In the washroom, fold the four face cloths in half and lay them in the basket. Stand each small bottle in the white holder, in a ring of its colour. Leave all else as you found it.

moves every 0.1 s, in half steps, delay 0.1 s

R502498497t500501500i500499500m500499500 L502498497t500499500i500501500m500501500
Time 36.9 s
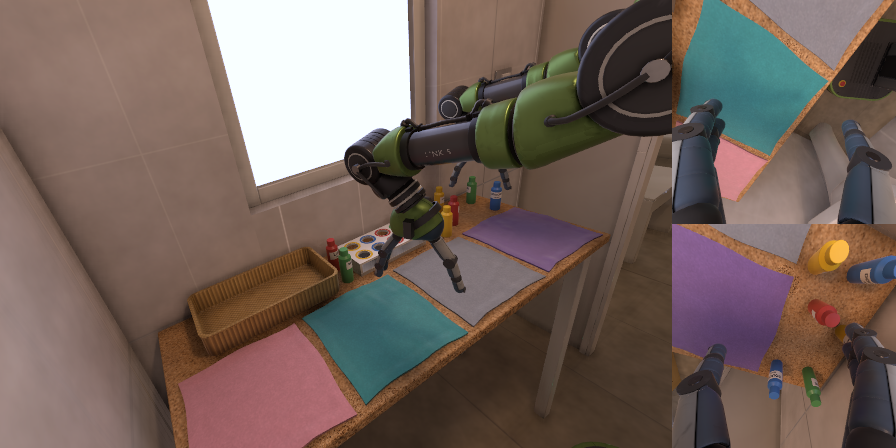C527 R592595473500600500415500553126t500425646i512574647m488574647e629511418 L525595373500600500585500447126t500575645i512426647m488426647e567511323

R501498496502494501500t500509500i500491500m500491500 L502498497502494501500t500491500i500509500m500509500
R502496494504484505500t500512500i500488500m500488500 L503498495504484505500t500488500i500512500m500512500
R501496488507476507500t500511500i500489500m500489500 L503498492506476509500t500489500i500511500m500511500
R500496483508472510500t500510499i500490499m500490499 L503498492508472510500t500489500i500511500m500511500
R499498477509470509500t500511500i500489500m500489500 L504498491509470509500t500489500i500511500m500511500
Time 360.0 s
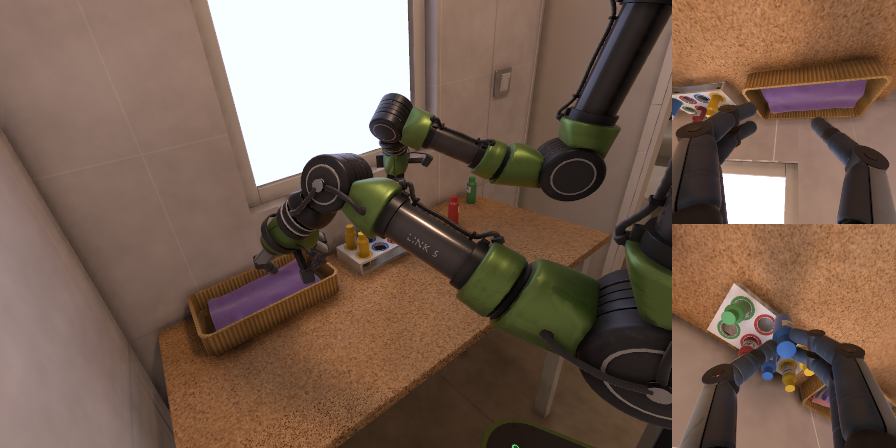C527 R526589439499600497478497403011t500486644i512514646m488513646e602562399 L469582376483582555404500471060t500539646i512462647m488462647e561564300

R448506512
R455514515
R466526513
R478532511
R491526506
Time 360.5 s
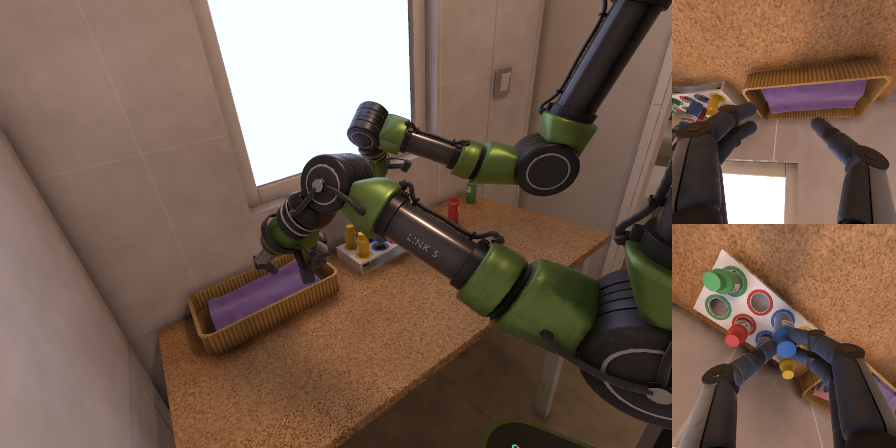C527 R516592441499600497478497403011t500486644i512514646m488513646e592559401 L469582376483582555404500471060t500539646i512462647m488462647e561564300

hold
hold
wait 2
R501500498
R501502498499500502500
hold
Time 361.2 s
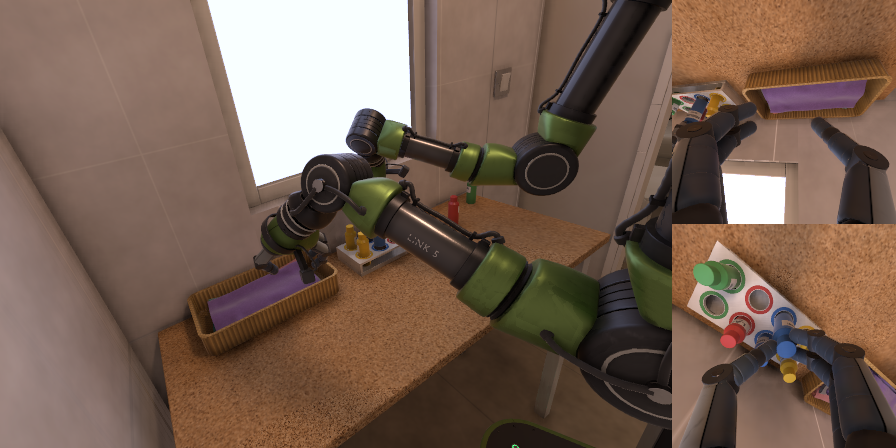C527 R515595442499600497478497403011t500486644i512514646m488513646e592559402 L469582375483582555404500471060t500539646i512462647m488462647e561564300

R503504500
R503504500
R503506500
R503508500
R503510500
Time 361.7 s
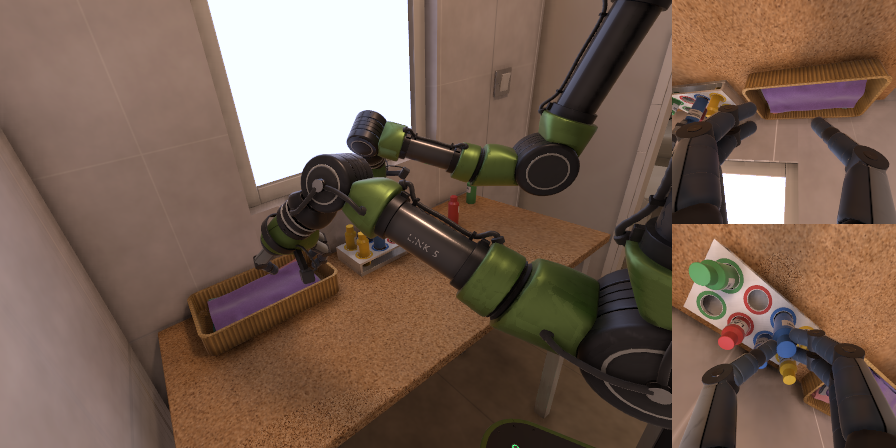C527 R515596442498600497478496403011t500486644i512514646m488513646e592559401 L469582375483582555404500471060t500539646i512462647m488462647e561564300

R503512500
R503510500
R501510498
R501510498
R501512498
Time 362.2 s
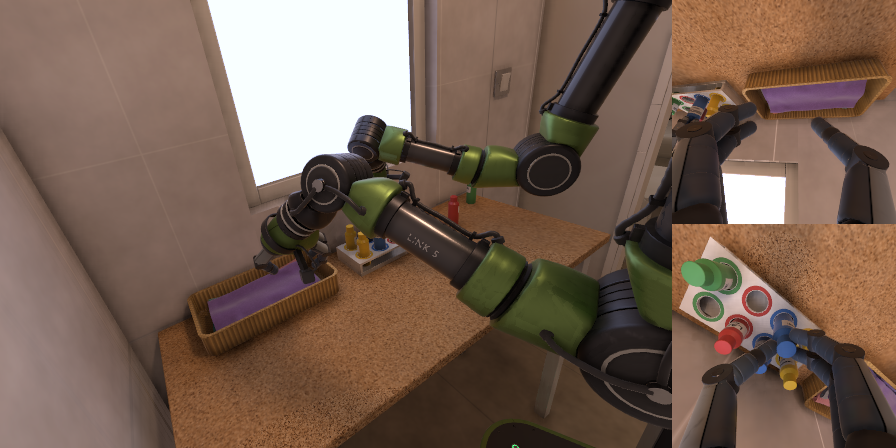C527 R515599442498600497477496403011t500486644i512514646m488513646e593559401 L469582375483582555404500471060t500539646i512462647m488462647e561564300

R503512500
R503512500
R503512500
R503512500
R501512498
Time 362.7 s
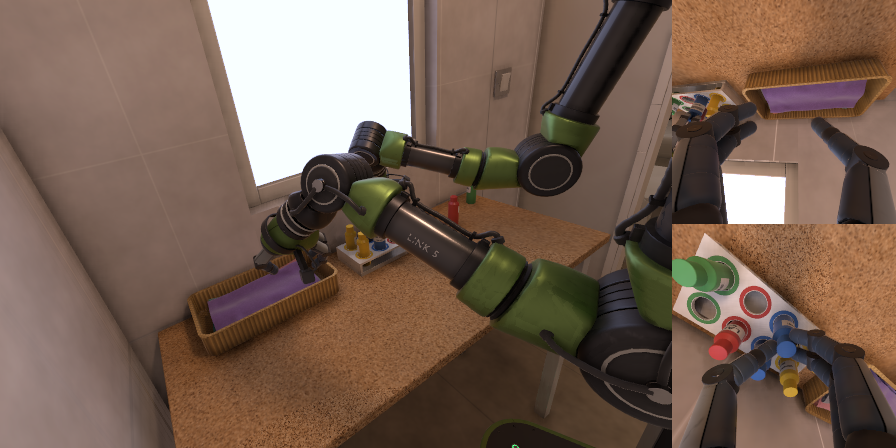C527 R515602442498600497478496403011t500486644i512514646m488513646e593560401 L469582375483582555404500471060t500539646i512462647m488462647e561564300

R501512498
R501512498
R503512500
R503512500
R503498500t500508497m500490496
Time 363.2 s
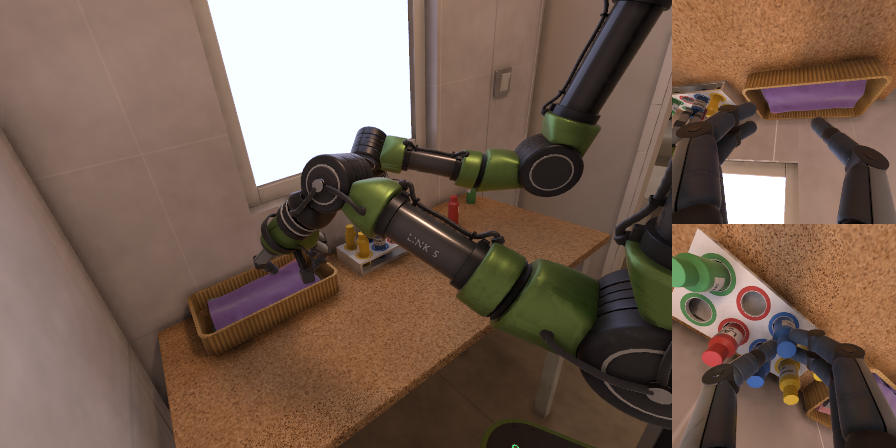C527 R515604442498600497478496403011t500486644i512514646m488513646e594560401 L469582375483582555404500471060t500539646i512462647m488462647e561564300

hold
hold
hold
hold
hold
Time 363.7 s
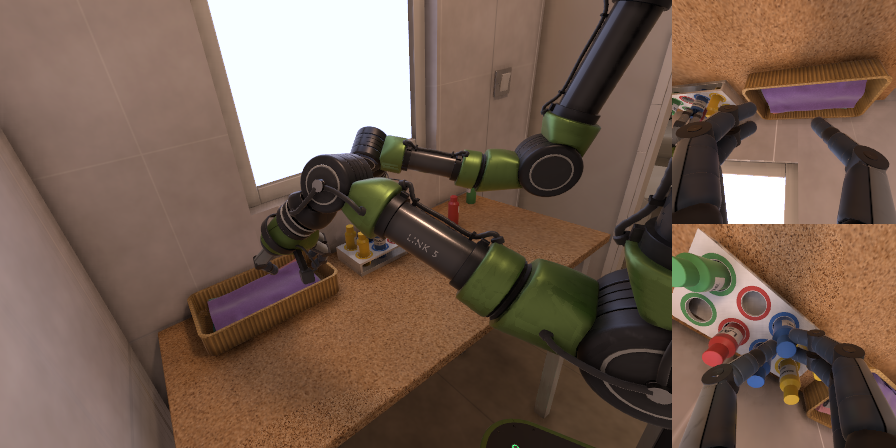C527 R515604442498600497478496403011t500485644i512514646m488513646e594560401 L469582376483582555404500471060t500539646i512462647m488462647e561564300

Rt500506498i500494498m500494498
Rt500502499i500498499m500498499
Rt500499500i500501500m500501500
Rt500498500i500502500m500502500
Rt500498500i500502500m500502500
hold
Rt500496500i500504500m500504500
Rt500498500
hold
Rt500498500i500502500m500503500
Rt500496501i500503501m500504501
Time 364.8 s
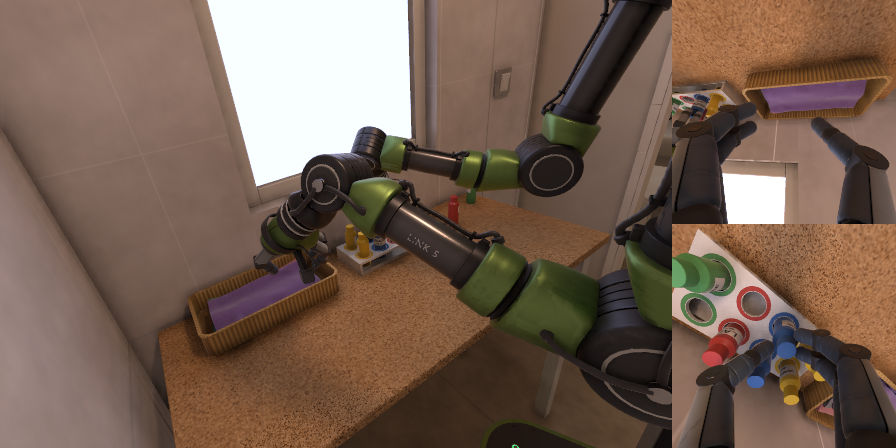C527 R515604442498600497478496403023t500480644i512520646m488520646e594560401 L469582375483582555404500471060t500539646i512462647m488462647e561564300

R501496498t500496501i500503500m500504500
R501492498t500497501
R501484498i500502500m500502500
R502478501t500499500
R502472501t500499500
R503470500t500498500i500502500m500501500
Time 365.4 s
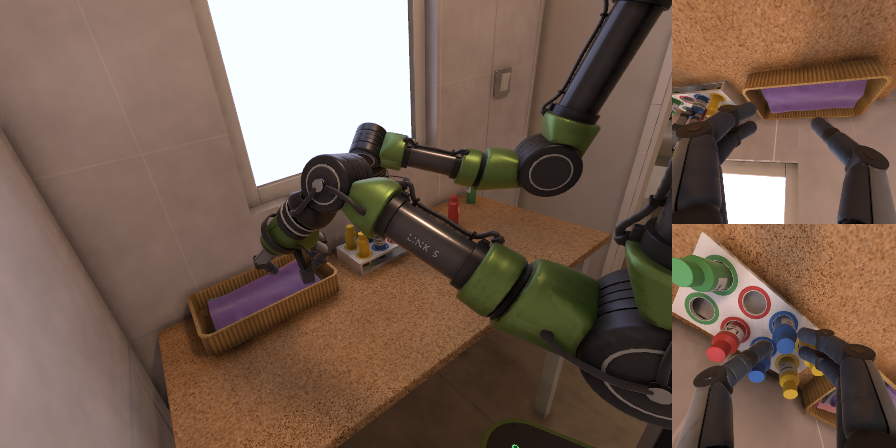C527 R515602442498600497478496403030t500476645i512523646m488523646e593560401 L469582375483582555404500471060t500539646i512462647m488462647e561564300

R503468500
R503470500i500501500m500501500
R501478498
R501488498498500499500
hold
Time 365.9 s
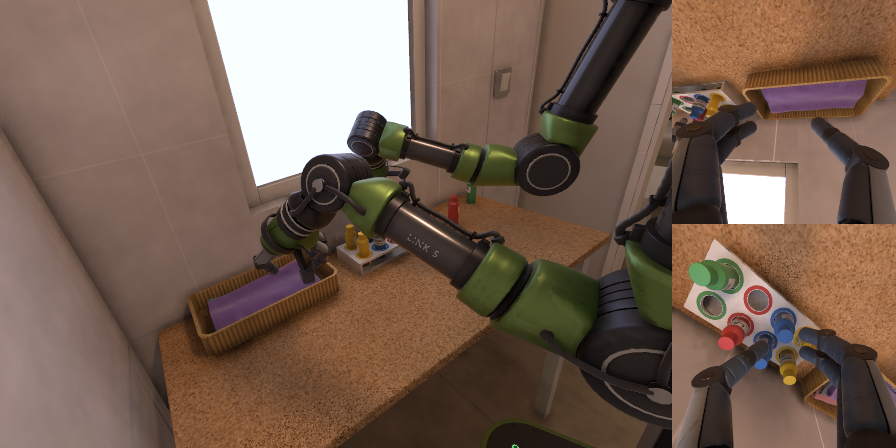C527 R515596442498600497478496403033t500474645i512524646m488524646e592559401 L469582375483582555404500471060t500539646i512462647m488462647e561564300

hold
R504496501i500501500m500501500
R514484508
R527472517t500499500
R542466524502500501500
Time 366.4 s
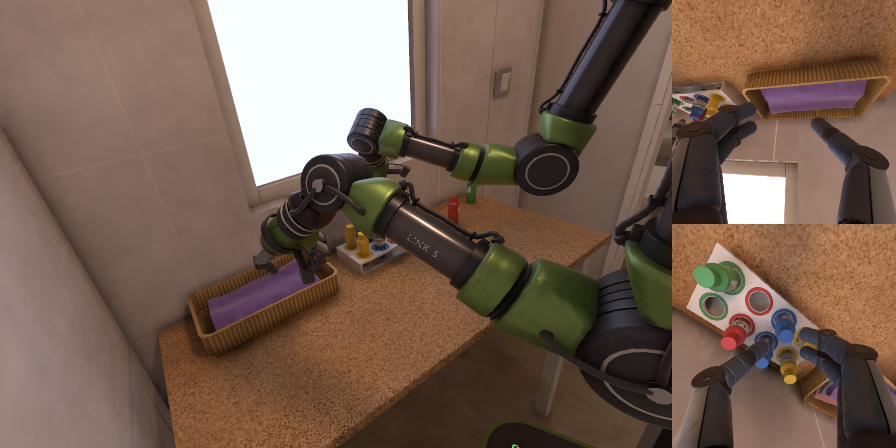C527 R516594442499600496478496403033t500474645i512525646m488525647e592559402 L469582375483582555404500471060t500539646i512462647m488462647e561564300

R549468527m500501500
R558478533
R562488536t500499500i500501500m500501500
R571498542501500498500
R574500544t500499500m500501500
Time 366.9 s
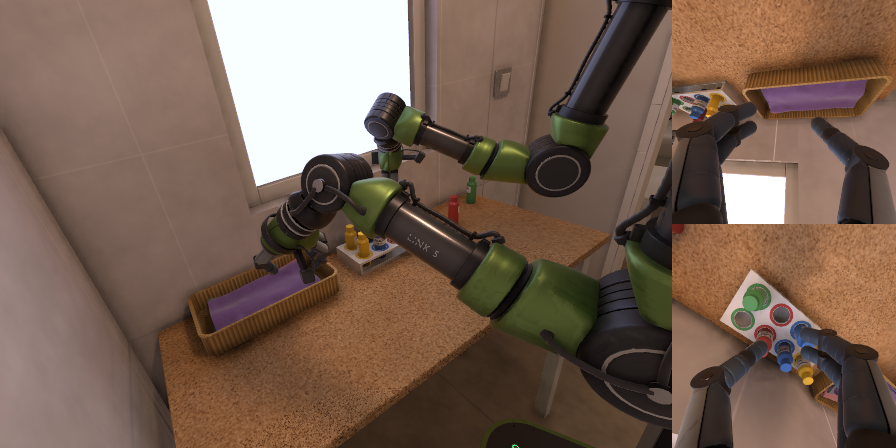C527 R527589450498600496478496403035t500473645i512526646m488526647e598561402 L469582375483582555404500471060t500539646i512462647m488462647e561564300

R582500547503500500500
R585498549503500500500t500499500i500501500m500501500
R589498550
R588498552i500501500m500501500
R588500552503500500500
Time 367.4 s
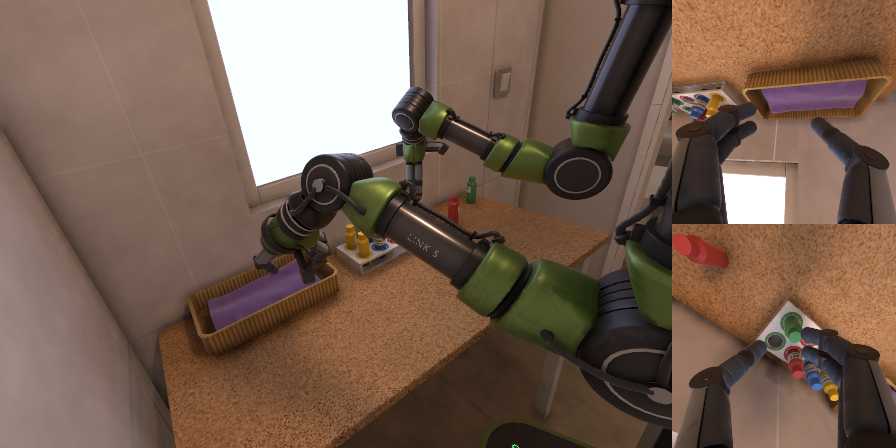C527 R545589461499600497478497403038t500472646i512527646m488527647e609563400 L469582376483582555404500471060t500539646i512462647m488462647e561564300

R585500549504500498500t500499500i500501500m500501500
R582500547
R578498545i500501500m500501500
R572500543
R566502539t500499500i500501500m500501500
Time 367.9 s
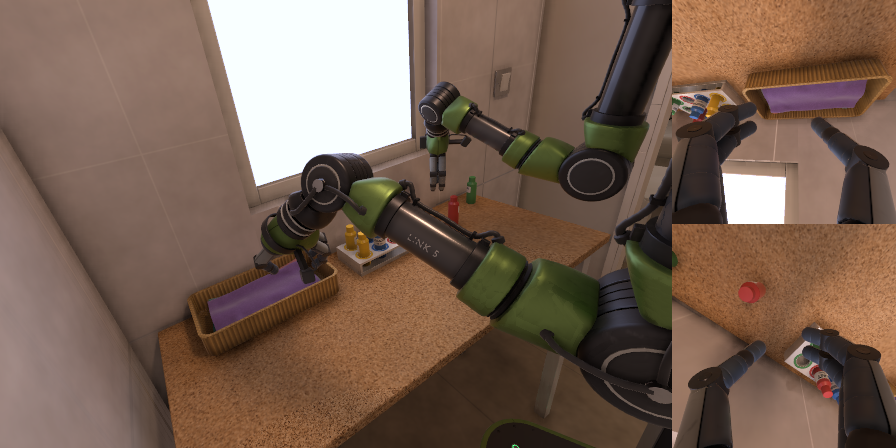C527 R563589472499600499478499403039t500471646i512528646m488528647e616564398 L469582376483582555404500471060t500539646i512462647m488462647e561564300

R558516533503500500500
R553530529i500501500m500501500
R546542525
R540542520
R525530513
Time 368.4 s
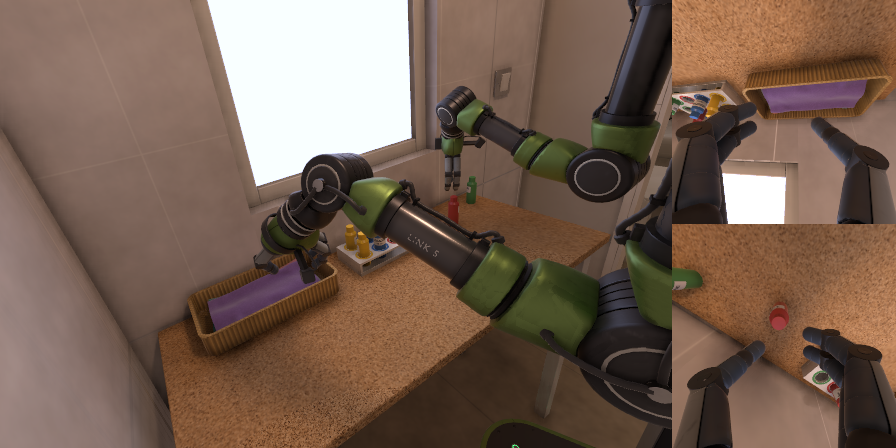C527 R574595479499600499478499403041t500470646i512529646m488529647e619564395 L469582376483582555404500471060t500539646i512462647m488462647e561564300

hold
R504504501
R501500498
hold
Rt500501500i500499500m500499500
R501506498501500498500
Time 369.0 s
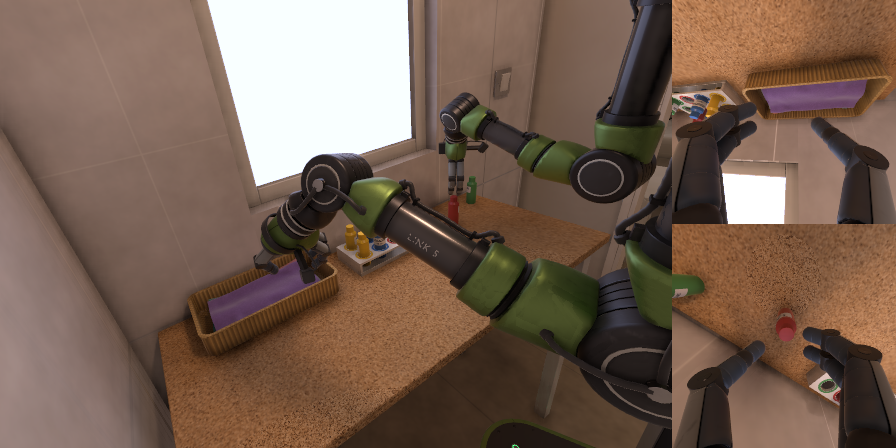C527 R577598480499600500478500403041t500470646i512529646m488529647e620564394 L469582376483582555404500471060t500539646i512462647m488462647e561564300

R501514498t500502500i500497500m500497500
R501522496t500504499m500497499
R501524496t500503500i500497500m500497500
R501526496t500503500
R501528498t500506499i500495499m500495499
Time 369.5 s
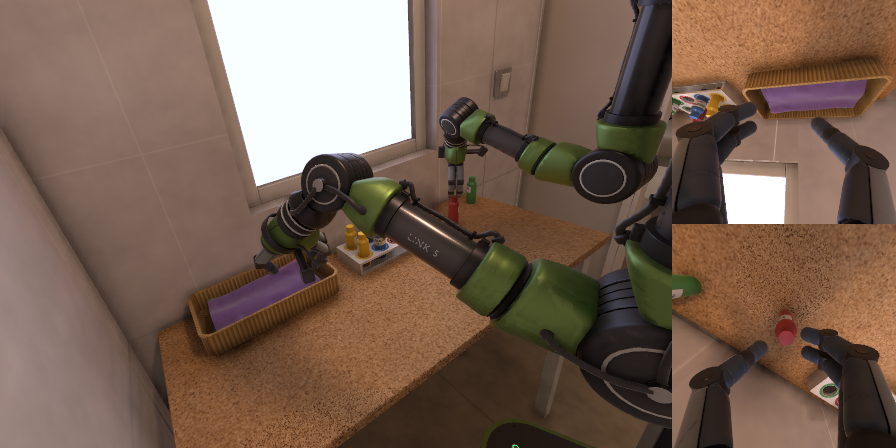C527 R577601480500600500478500403035t500474645i512526646m488526646e621564393 L469582376483582555404500471060t500539646i512462647m488462647e561564300

R501526498t500501500i500499500m500499500
R501522498t500505499i500496499m500496499
R501514498t500499501i500499501m500499501
Rt500503500i500498500m500498500
Rt500498501i500500501m500500501
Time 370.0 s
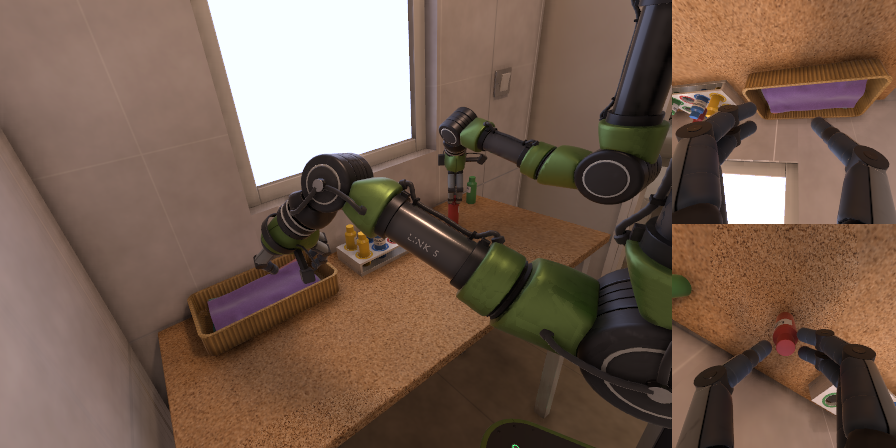C527 R577607480500600500478500403027t500478645i512522646m488522646e621564392 L469582376483582555404500471060t500539646i512462647m488462647e561564300

Rt500502500i500497500m500497500
Rt500503499
Rt500502500i500498500
Rt500504499i500497499m500497499
Rt500502501i500497500m500497500
Rt500501500i500498500m500498500
Rt500505498i500495499m500495499
Rt500501500i500499500m500499500
Rt500505499i500497499m500497499
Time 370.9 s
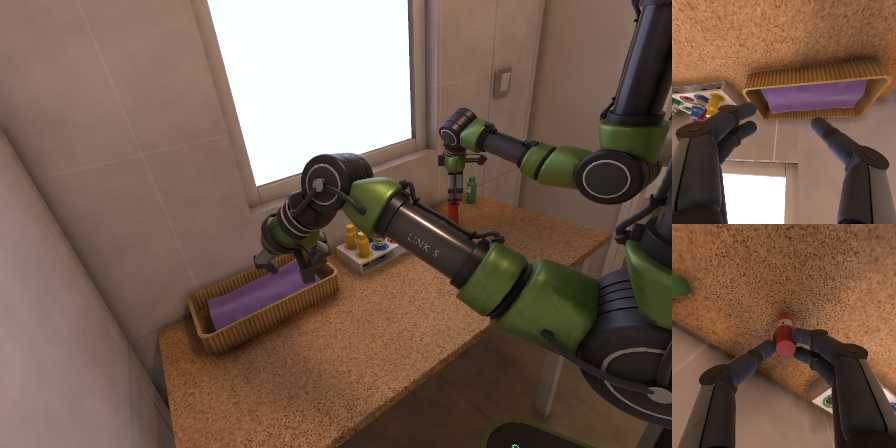C527 R577607480500600500478500403016t500483644i512516646m488516646e621564392 L469582376483582555404500471060t500539646i512462647m488462647e561564300

Rt500508498i500494498m500495499
Rt500505498i500496499m500497499
Rt500503499
Rt500503499i500495499
Rt500505498i500494498m500497499
hold
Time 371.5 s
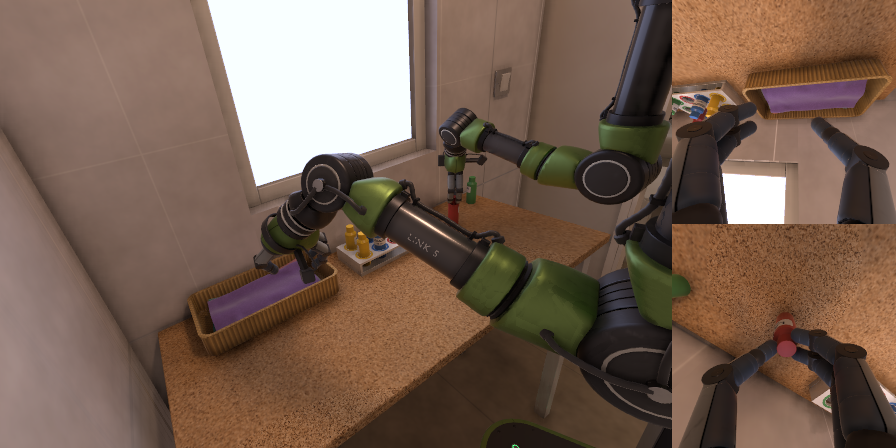C527 R577607480500600500478500403013t500485644i512516646m488514646e621564392 L469582376483582555404500471060t500539646i512462647m488462647e561564300

Rt500507498i500493498m500495499
hold
Rt500507498
Rt500508497i500492497m500495498
Rm500494498
R503496500
R501482498
R502466497
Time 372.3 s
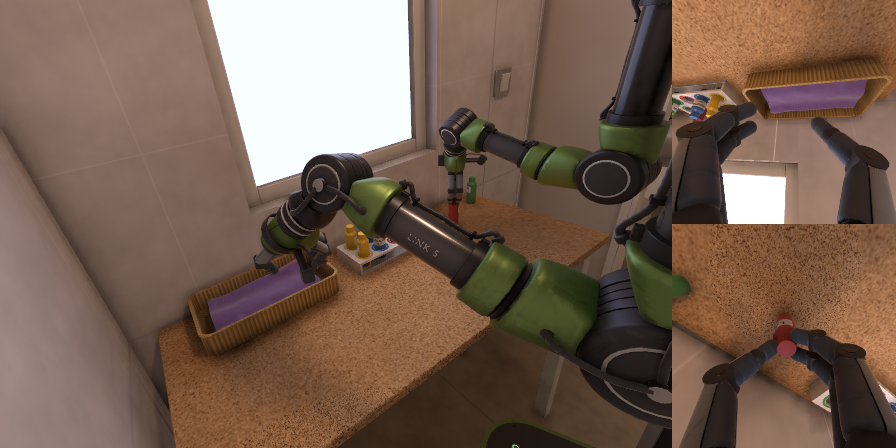C527 R577607480500600500478500403011t500486644i512515646m488514646e621564392 L469582376483582555404500471060t500539646i512462647m488462647e561564300

R501458496497500500500
R500456490
R494460484
R489462473
R481464460t500509497i500491497m500494498
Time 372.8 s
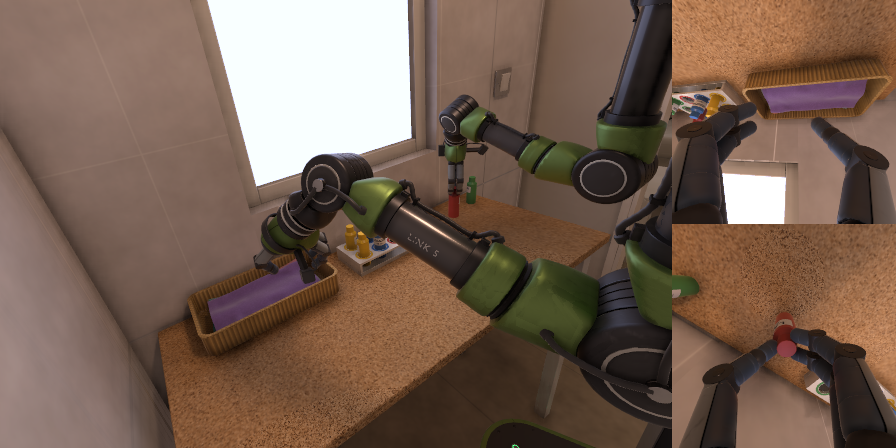C527 R576598478500600499478499403011t500486644i512515646m488514646e621564393 L469582376483582555404500471060t500539646i512462647m488462647e561564300

R474466450t500510496i500490497m500493498
R466470440
R461474436t500510496m500492497
R459478437
R457482439499500502500
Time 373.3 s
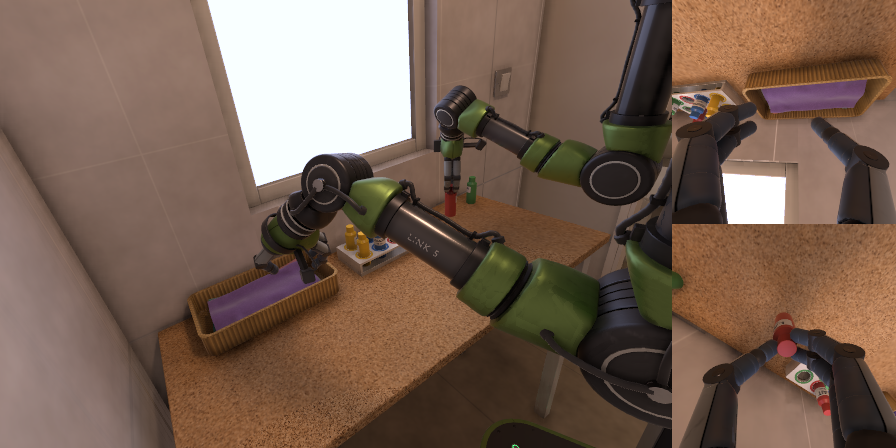C527 R569592467500600499478499403011t500486644i512515646m488513646e622564392 L469582376483582555404500471060t500539646i512462647m488462647e561564300

R456486440
R456490440
R454492441
R450492443
R446492445
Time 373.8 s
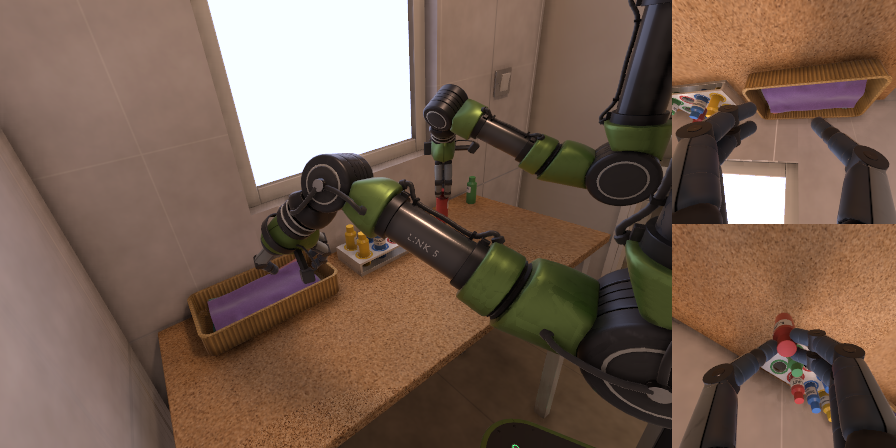C527 R559589454500600499478499403011t500486644i512515646m488513646e623564392 L469582376483582555404500471060t500539646i512462647m488462647e561564300

R445494449
R442496454
R438498459
R432498468
R432498475t500508497i500491497m500494498
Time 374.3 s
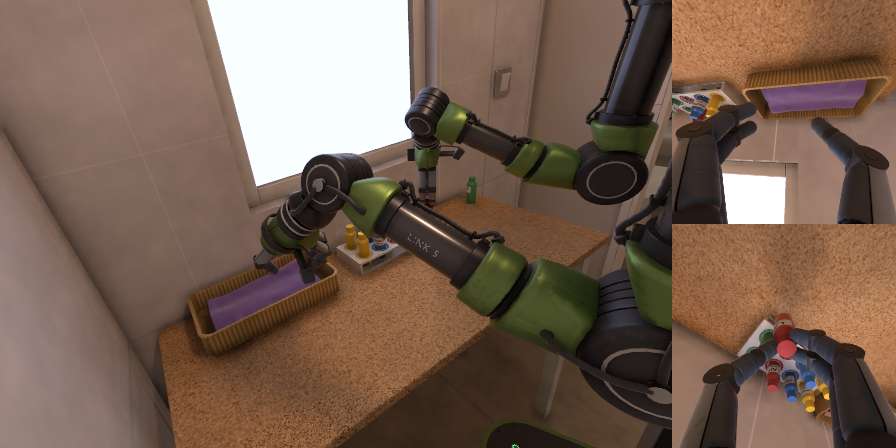C527 R546589444500600499478499403011t500486644i512515646m488513646e617564394 L469582376483582555404500471060t500539646i512462647m488462647e561564300

R437498485t500506498i500493498m500496499
R443500497
R449502513i500493497
R452504527m500495498
R460508536
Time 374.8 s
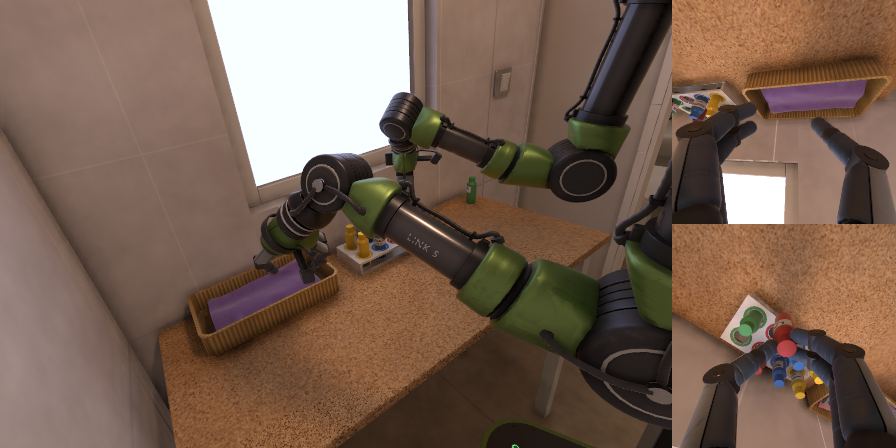C527 R533589443500600499478499403011t500486644i512515646m488514646e606563398 L469582375483582555404500471060t500539646i512462647m488462647e561564300

R469514534
R479524530t500508497i500492497
R488530521m500494498
R494522513
hold
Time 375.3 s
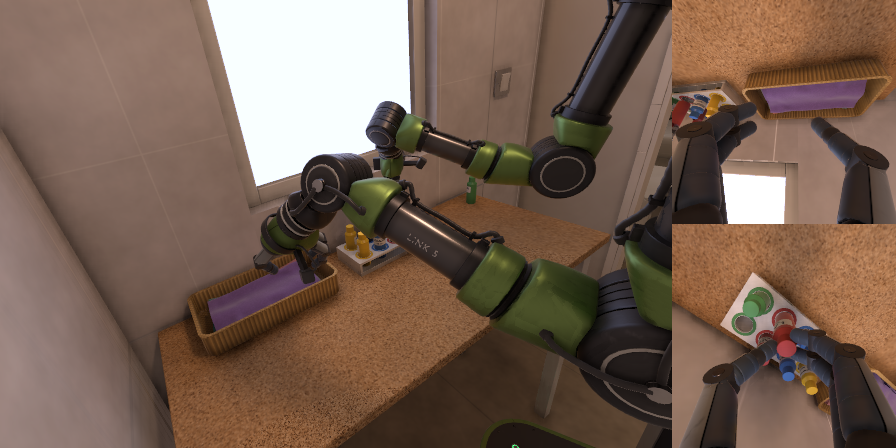C527 R527594449500600498478498403011t500486644i512515646m488513646e600561401 L469582376483582555404500471060t500539646i512462647m488462647e561564300

hold
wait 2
R501500498500500503500
R502502497
R502504497
R501504498
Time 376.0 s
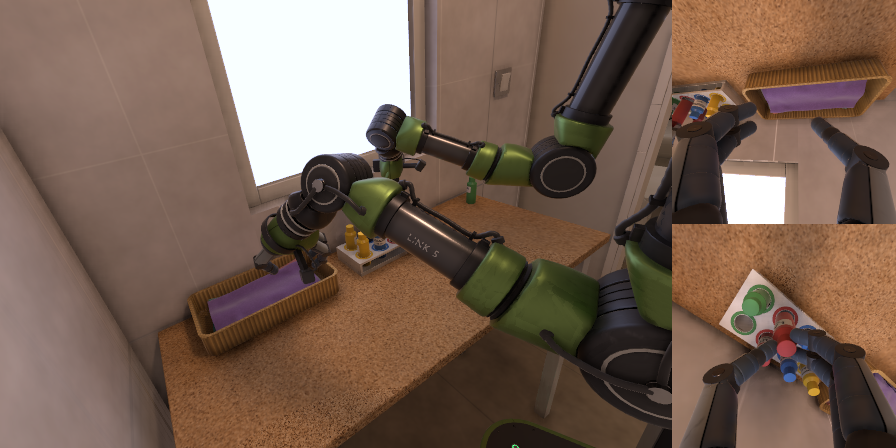C527 R526595450499600499478498403011t500486644i512515646m488513646e600561401 L469582376483582555404500471060t500539646i512462647m488462647e561564300

R501506498
R503508500
R503508500
R503510500
R501510498
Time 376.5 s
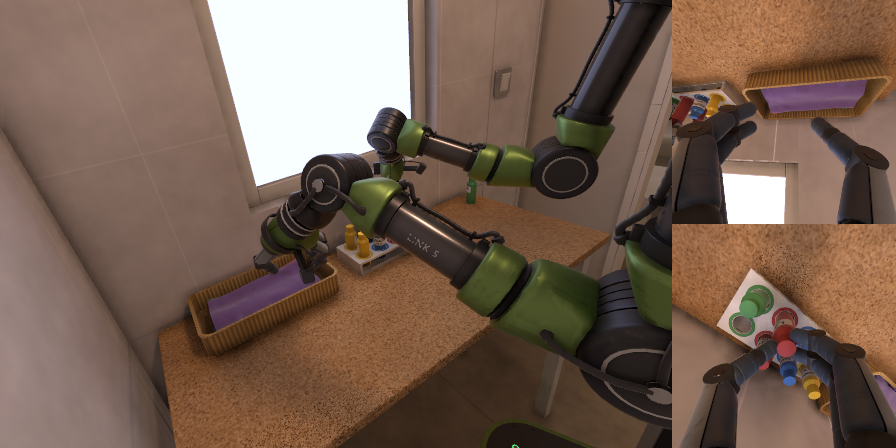C527 R526597449498600499478498403011t500486644i512515646m488513646e601562401 L469582376483582555404500471060t500539646i512462647m488462647e561564300

R501512498
R501512498
R503512500
R503512500
R503512500
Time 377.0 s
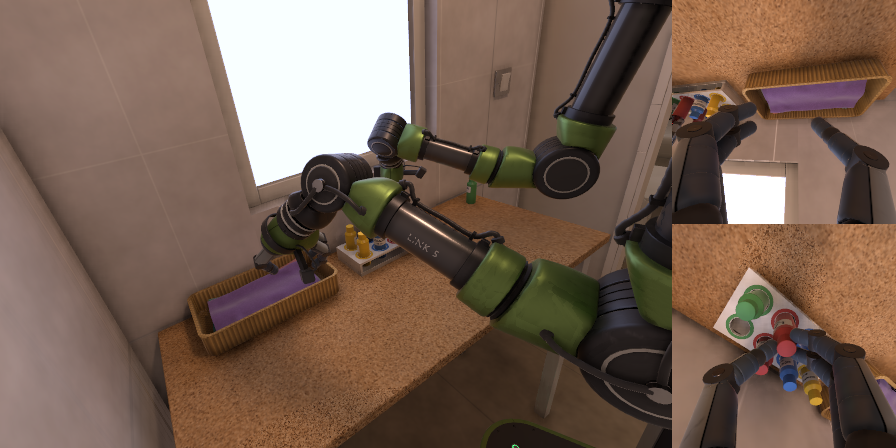C527 R526600449498600499478498403011t500486644i512515646m488513646e601562401 L469582376483582555404500471060t500539646i512462647m488462647e561564300

R501512498
R501512498
R501512498
R503512500
R503512500
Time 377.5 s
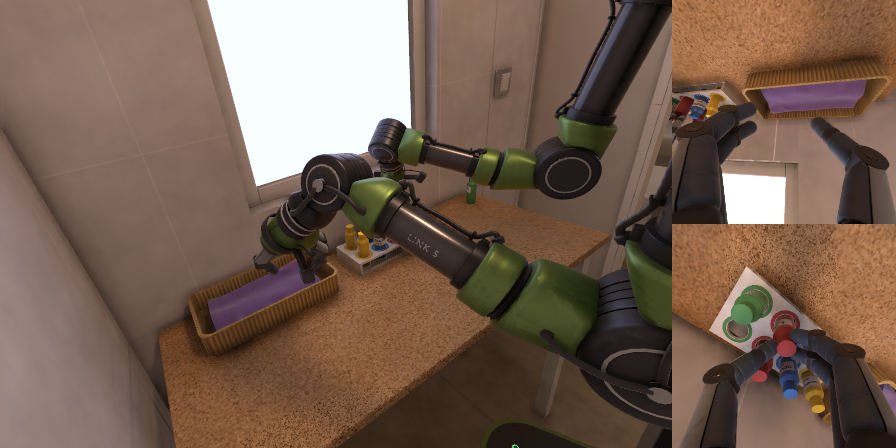C527 R526603449498600499478498403011t500486644i512515646m488513646e602562400 L469582376483582555404500471060t500539646i512462647m488462647e561564300

R503510500
R501510498
R501498498t500509496
Ri500491497m500493497
hold
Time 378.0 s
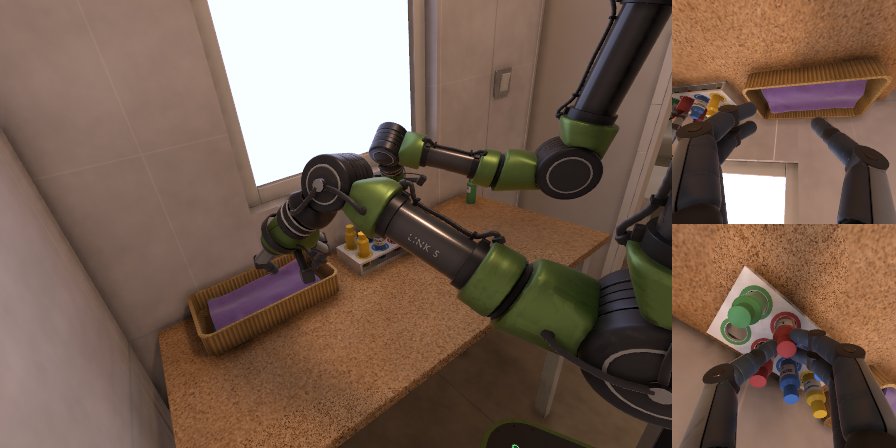C527 R527604449498600499478499403011t500486644i512515646m488513646e602562400 L470582375483582555404500471060t500539646i512462647m488462647e561564300

hold
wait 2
Rt500507498i500494498m500496498
Rt500502500i500498500m500499500
Rt500499500i500501500m500501500
Rt500498500i500502500m500502500
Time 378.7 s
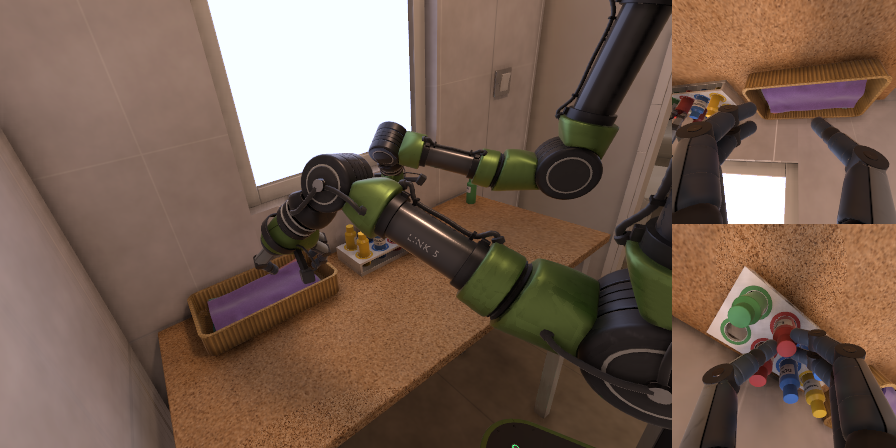C527 R526604449498600499478498403012t500485645i512516646m488514646e602562400 L469582375483582555404500471060t500539646i512462647m488462647e561564300

Ri500502500m500502500
Rt500499500
Rt500496500i500504500m500505500
Rt500495500i500504500m500505500
Rt500495500m500505500
Rt500497501i500502500
Rt500496501i500503500m500503501
R503496500m500503501
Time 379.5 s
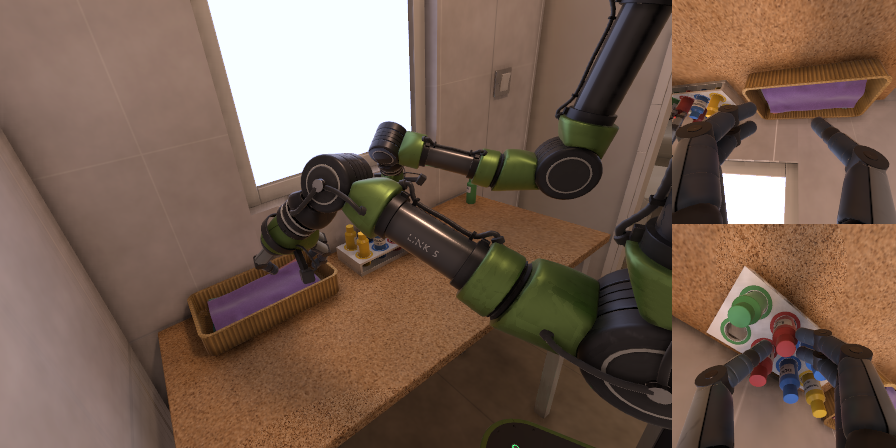C527 R526604449498600499478498403026t500478645i512521646m488521646e602562400 L469582376483582555404500471060t500539646i512462647m488462647e561564300

R503492500
R503486500
R501480498
R500472500
R501468498t500499500i500501500m500501500
